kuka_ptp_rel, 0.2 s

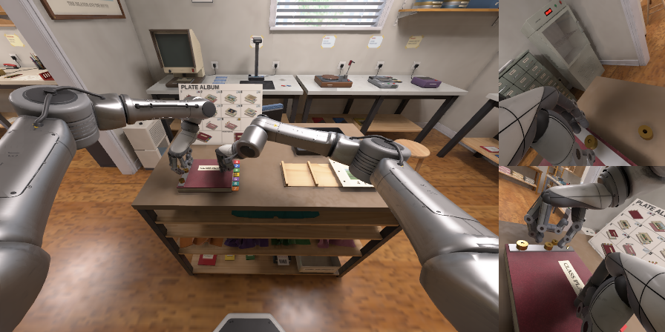R joints 74 31 -66 86 -118 50 -144, 636 110 43, 1 18 -98, 77 63 12, 0, tips 22 48 87, 18 55 135, 7 47 80, -11 44 72. L joints 90 45 -92 78 116 -109 -157, 637 262 64, 0 0 -100, 89 -45 0, 34, tips 15 -26 134, 25 -76 136, 7 -76 136, -11 -43 71. Torso joints 691. Base. Head 0 42. Camera 138 0 516, 74 0 -67, 0 -100 0

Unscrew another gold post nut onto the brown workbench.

R: PTP_REL {A1 0.00, A2 0.03, A3 0.01, A4 0.06, A5 -0.02, A6 0.01, A7 0.04}
L: PTP_REL {A1 -0.71, A2 -0.26, A3 -0.06, A4 -0.02, A5 -0.83, A6 0.45, A7 -0.46}
L: GRIP(33.0)
L: SET_thumb({thumb_x 0.3, thumb_y -1.5, thumb_z 0.0})
L: SET_index({index_x 0.3, index_y 1.3, index_z 0.0})
L: SET_middle({middle_x 0.0, middle_y 1.0, middle_z 0.0})
